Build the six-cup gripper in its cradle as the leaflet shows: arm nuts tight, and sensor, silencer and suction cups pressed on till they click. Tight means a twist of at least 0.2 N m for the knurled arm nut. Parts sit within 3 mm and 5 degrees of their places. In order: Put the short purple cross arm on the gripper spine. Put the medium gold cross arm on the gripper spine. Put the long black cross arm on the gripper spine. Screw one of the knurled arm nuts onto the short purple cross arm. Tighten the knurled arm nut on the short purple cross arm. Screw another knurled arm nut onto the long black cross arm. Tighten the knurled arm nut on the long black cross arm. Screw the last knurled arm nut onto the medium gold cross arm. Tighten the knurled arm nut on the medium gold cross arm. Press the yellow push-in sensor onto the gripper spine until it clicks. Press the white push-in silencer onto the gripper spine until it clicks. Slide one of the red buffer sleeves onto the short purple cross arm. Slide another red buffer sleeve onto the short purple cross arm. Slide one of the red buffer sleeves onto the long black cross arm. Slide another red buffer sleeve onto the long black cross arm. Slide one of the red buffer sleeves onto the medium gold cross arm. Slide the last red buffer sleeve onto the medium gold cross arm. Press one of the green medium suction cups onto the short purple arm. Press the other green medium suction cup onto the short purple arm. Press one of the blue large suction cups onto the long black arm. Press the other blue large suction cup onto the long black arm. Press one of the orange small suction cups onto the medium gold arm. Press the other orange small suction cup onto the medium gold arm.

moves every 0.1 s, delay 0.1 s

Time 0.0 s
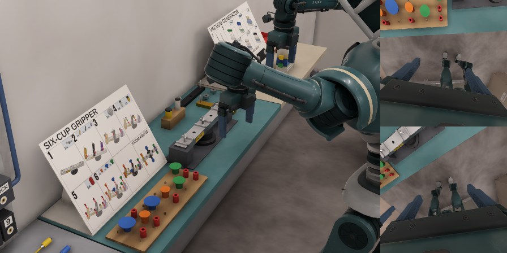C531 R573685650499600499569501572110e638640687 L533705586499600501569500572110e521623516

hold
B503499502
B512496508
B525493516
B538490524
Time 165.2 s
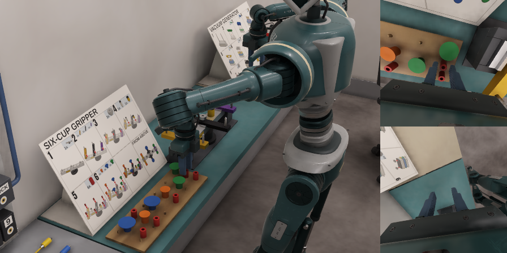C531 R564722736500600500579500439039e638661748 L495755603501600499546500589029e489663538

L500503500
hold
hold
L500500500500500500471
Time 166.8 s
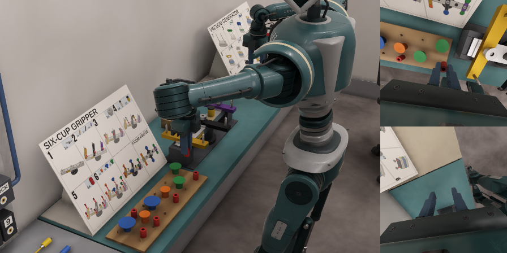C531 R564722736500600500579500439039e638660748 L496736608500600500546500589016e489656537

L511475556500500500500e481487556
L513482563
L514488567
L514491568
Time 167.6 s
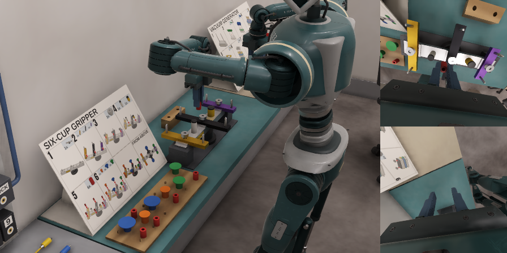C531 R564723736500600500579500439039e638660748 L506722661501600499546500589016e482650589

L513493568
L511497562
L510502555
L508510543501500501500
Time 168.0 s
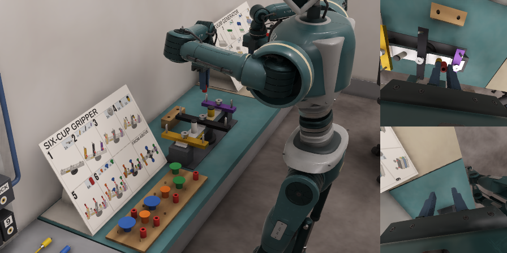C531 R564722736500600500579500439039e638661748 L511719685501600499546500589016e492651614

L505516532
L501517518
L499514507
L499509501
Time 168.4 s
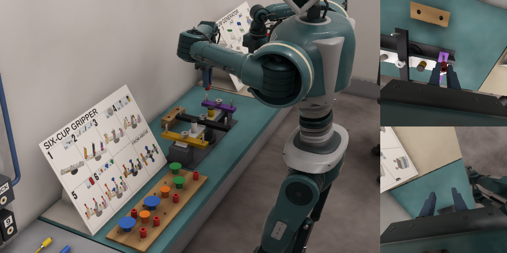C531 R564722736500600500579500439039e638661748 L514725699500600500546500589016e501657626

hold
hold
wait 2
L498502500
L497505500
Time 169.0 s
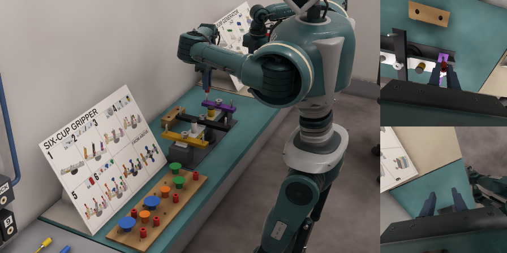C531 R564722736500600500579500439039e638661748 L513727699500600500546500589016e501658627

L498508500
L499510500
L500513500
L500514500
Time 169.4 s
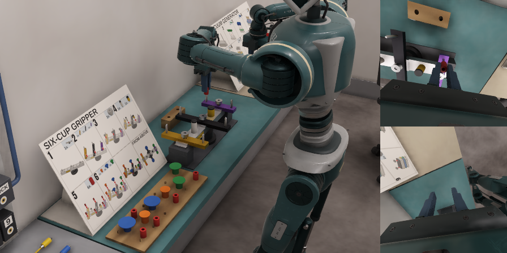C531 R564722736500600500579500439039e638661748 L513729699500600500546500589016e501659627

L499515500
L500514500
L500512500
L500509501
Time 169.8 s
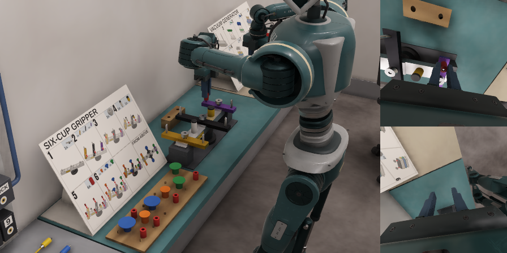C531 R564722736500600500579500439039e638661748 L513736699500600500546500589016e502663627

hold
hold
hold
L500500500
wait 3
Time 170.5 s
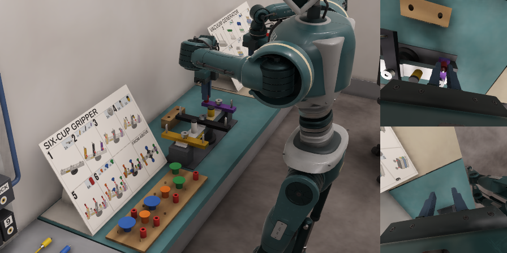C531 R564722736500600500579500439039e638661748 L513737699500600500546500589016e502664627

L500500500500500500512
hold
hold
hold
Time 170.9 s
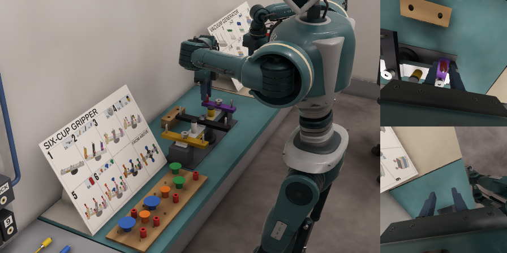C531 R564722736500600500579500439039e638661748 L513737699500600500546500589028e502664627

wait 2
L500493500
L499483500
L499470497
L499461492
L497463480
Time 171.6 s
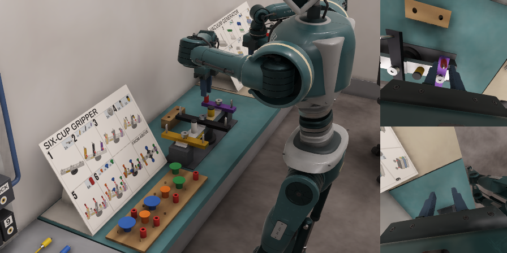C531 R564722736500600500579500439039e638661748 L513731699500600500546500589028e501660626

L495471466
L494484450
L493494440
L493504434
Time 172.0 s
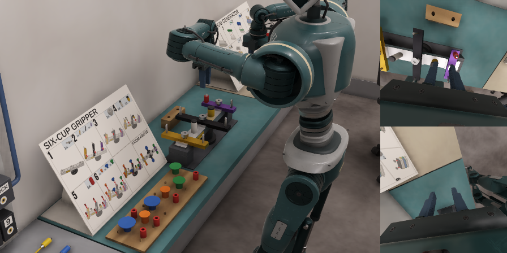C531 R564722736500600500579500439039e638661748 L511718686500600501546500589028e492651614

L492509432
L493511432
L493511432e488498439
L493511432e493498437
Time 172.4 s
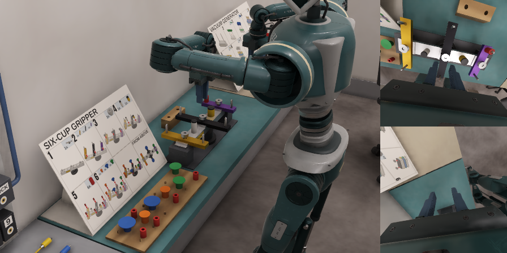C531 R564722736500600500579500439039e638661748 L508721658500600501546499589028e482650590

L493512432
L492512432
L493513433
L493518436
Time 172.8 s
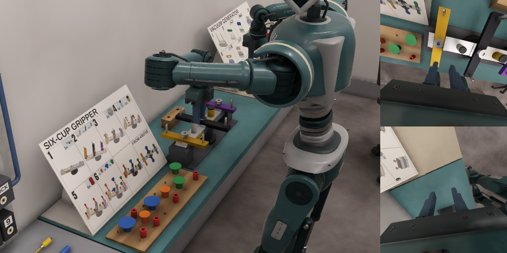C531 R564722736500600500579500439039e638660748 L506725634500600501546499589028e481650562

L494524441
L495532452
L497536464e515514470
L498536478e508512486
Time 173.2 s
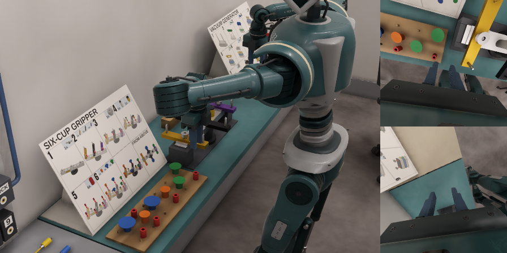C531 R564722736500600500579500439039e638660748 L503735606500600501546500589028e490656536

L499532488e502511497
L499524495
L500516498
L500508500
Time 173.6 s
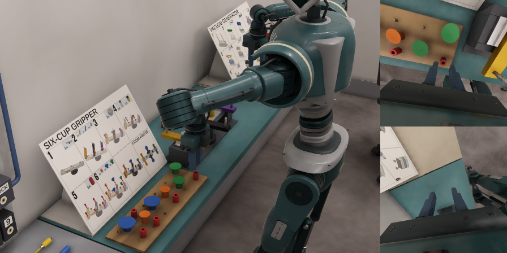C531 R564722736500600500579500439039e638660748 L502748599500600500546500589028e491661533

hold
hold
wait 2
L501504499
L501508499
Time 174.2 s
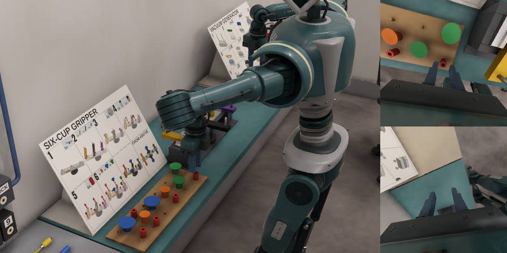C531 R564722736500600500579500439039e638660748 L502750599500600500546500589028e491662534

L501511500
L501511500501500500500
L500510500
L500507500
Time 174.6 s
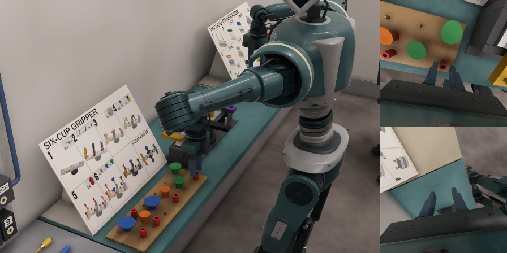C531 R564722736500600500579500439039e638660748 L503754599500600500546500589028e491664535

L500504500
hold
L500500500
L500500500500500500472
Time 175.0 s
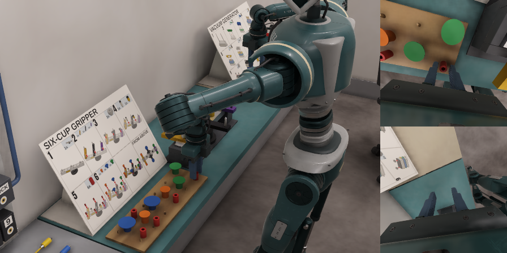C531 R564722736500600500579500439039e638660748 L503756599500600500546500589028e491665535

hold
hold
hold
hold
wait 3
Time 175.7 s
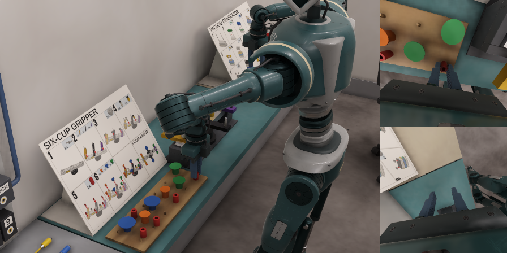C531 R564722736500600500579500439039e638660748 L503756599500600500546500589017e491665535

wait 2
L500491500
L500480501
L500465502
L501455505499501500500
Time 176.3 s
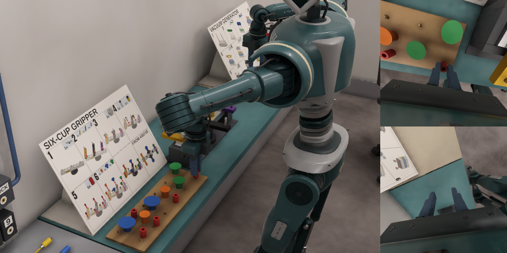C531 R564722736500600500579500439039e638660748 L503753599500600501546500589017e491663534

L505450513499504500500
L509452523500506500500
L513460535500507500500
L517469544500508499500
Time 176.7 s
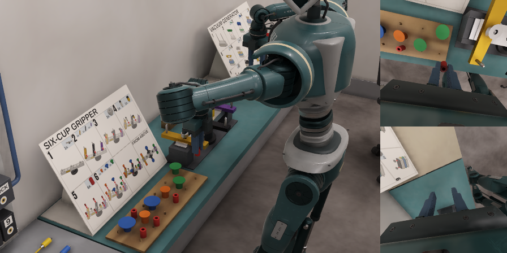C531 R564722736500600500579500439039e638660748 L504735603500600501549500587017e491656534

L521481554499509499500
L524489560500510500500e481491578
L525495564501511500500e489493581
L525496565501511500500
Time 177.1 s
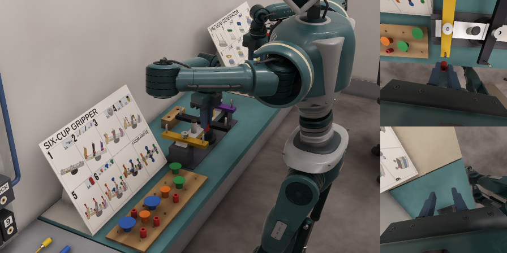C531 R564722736500600500579500439039e638661748 L513724626500600499561501579017e481651561

L526496565501510500500
L526497565501510500500
L525497564501510499500
L524497563501510499500
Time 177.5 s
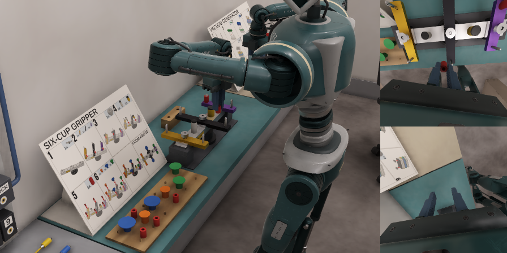C531 R564722736500600500579500439039e638660748 L522722650500600500571500571017e483650593

L522500558501509500500
L520503552501509500500
L516506542501508500500
L512509533501506500500
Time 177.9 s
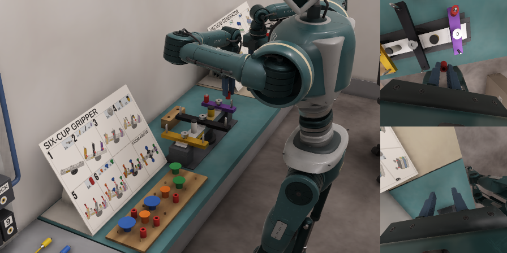C531 R564722736500600500579500439039e638660748 L533722677500600500581500559017e493653616

L506511520501504501500
L502511510
L500507504
hold
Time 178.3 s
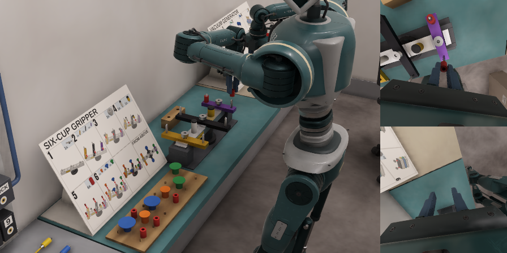C531 R564722736500600500579500439039e638660748 L537725687500600500584500554017e499656624

hold
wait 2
L499504500
L498508500
L498510501
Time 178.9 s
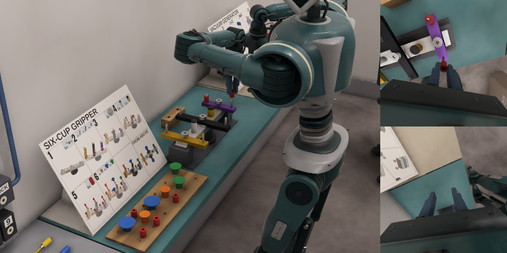C531 R564722736500600500579500439039e638660748 L536727687500600500584500554017e499657624

L499511501500500499500
L501513500
L500515500500500500500
L500515501
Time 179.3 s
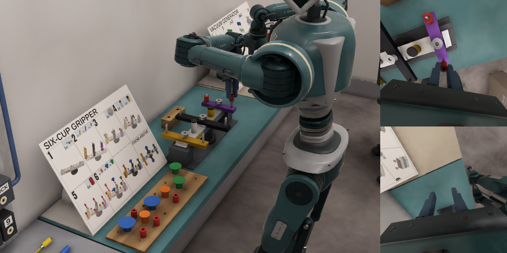C531 R564722736500600500579500439039e638660748 L536731687501600500584499554017e499660624

L500514501
L500512501
L499509501
hold
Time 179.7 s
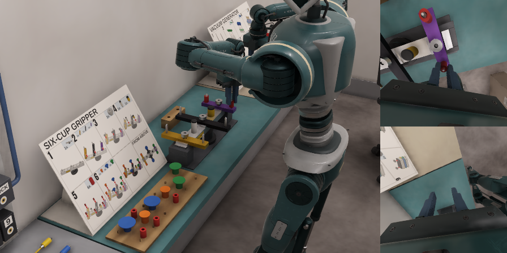C531 R564722736500600500579500439039e638660748 L536737687500600500584500554017e500663625

hold
hold
L500500500
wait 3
L500500501500500500511
hold
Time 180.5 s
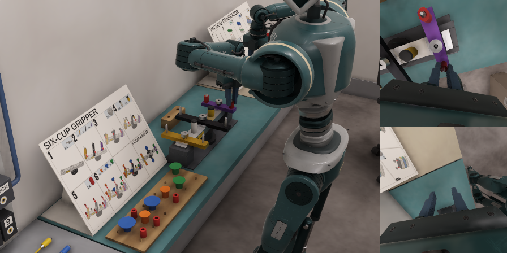C531 R564722736500600500579500439039e638660748 L536738687500600500584500554017e500663625

hold
hold
L500500499
hold
hold
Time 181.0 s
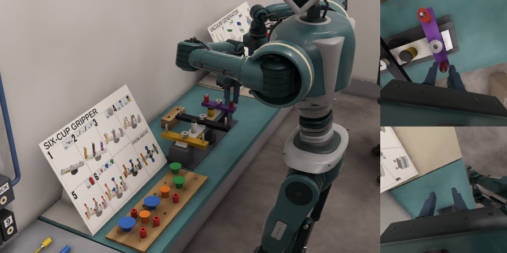C531 R564722736500600500579500439039e638660748 L536738687500600500584500554028e500663625

hold
L500492500
L499482500
L498468497
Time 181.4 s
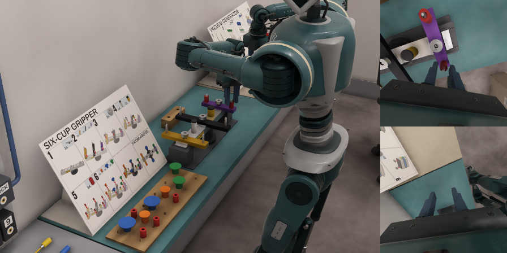C531 R564722736500600500579500439039e638660748 L536737687500600500584500554028e499663625

L495460491500499500500
L490463478500497500500
L484473464500495500500
L478486450499494500500
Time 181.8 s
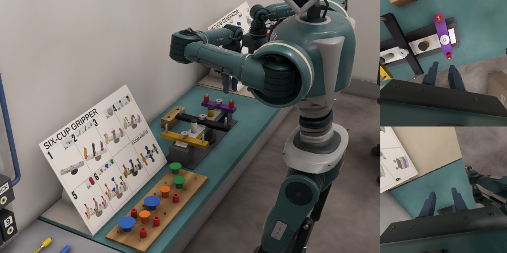C531 R564722736500600500579500439039e638660748 L534722683500600501583499555028e495655620

L474498441499494500500
L473507436499493500500
L472510435500492500500
L472512434499492500500
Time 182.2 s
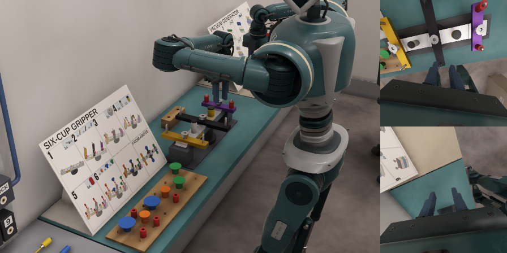C531 R564722736500600500579500439039e638660748 L523720657500600501577500564028e484651598

L472512434499492500500e492501427
L473512435499491500500e499502424
L473512435499491500500e507503421
L473513435499491500500
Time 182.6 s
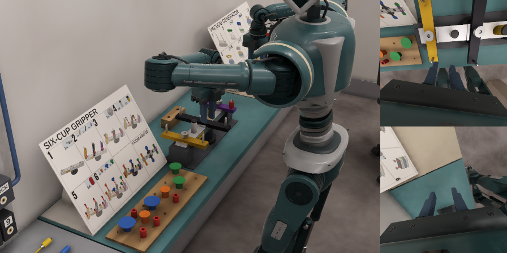C531 R564722736500600500579500439039e638660748 L513724633500600501570500571028e481652567

L472512435499492500500
L472512435499492500500
L472512435499492500500
L473514436499492500500
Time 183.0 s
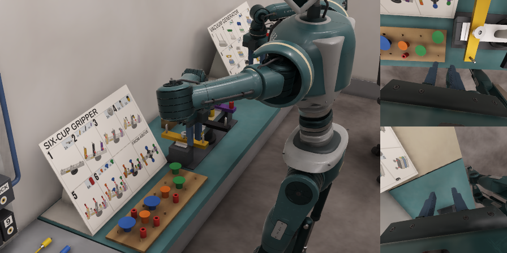C531 R564722736500600500579500439039e638660748 L502729606500600501561499579028e491655534

L473517438499492500500
L476523445499493500500
L480529454499494500500
L487532468499495500500
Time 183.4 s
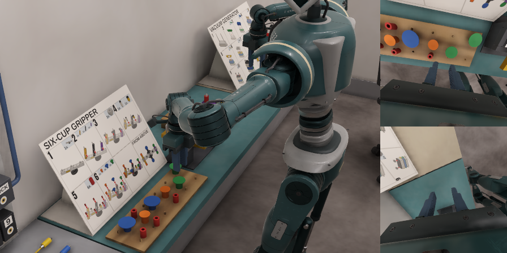C531 R564722736500600500579500439039e638660748 L490737578500600501551499586028e511659512

L492530481500496501500
L496524491500497501500
L498517496
hold
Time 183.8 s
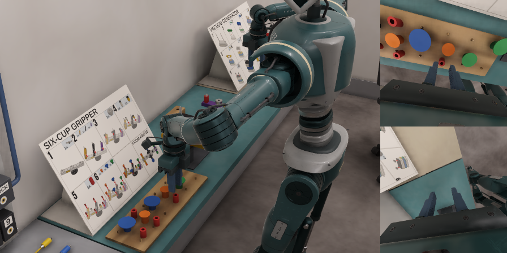C531 R564722736500600500579500439039e638660748 L487748571500600500546500589028e514660509

L501503500
hold
hold
hold
L500503499
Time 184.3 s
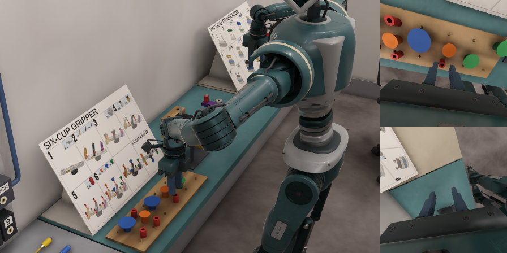C531 R564722736500600500579500439039e638660748 L487750571500600500546500589028e514661510

L501507497
L502511497500501499500
L501512498
L500511500
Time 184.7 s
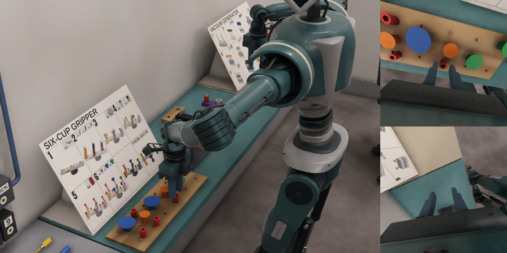C531 R564722736500600500579500439039e638660748 L488753570500600500546500589028e513661510

L500508500
hold
hold
L500500500
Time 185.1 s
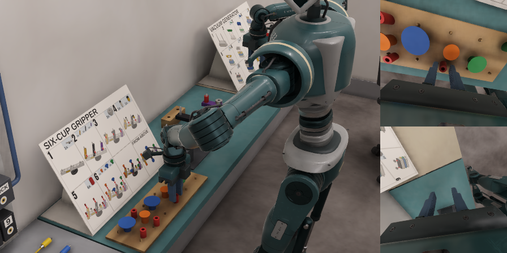C531 R564722736500600500579500439039e638660748 L488756570500600500547500588028e512662511

L500500500500500500472
hold
hold
hold
hold
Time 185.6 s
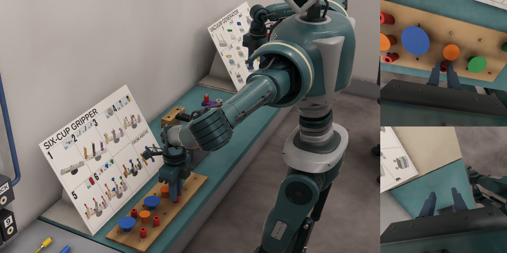C531 R564722736500600500579500439039e638660748 L488756570500600500547500588017e512662511

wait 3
L500491500
L500480501
L500465504
L500454510
